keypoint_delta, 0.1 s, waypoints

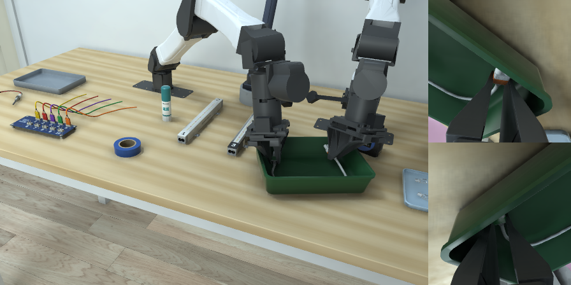R 146 435 679, 12 96 -26, 93 -21 -31, 15. L 280 428 690, -11 96 -26, 88 21 42, 15. Camera 454, 1 51 86, 100 -3 0

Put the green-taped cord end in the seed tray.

R500501500511497494493500500 L499504496492497493509500500
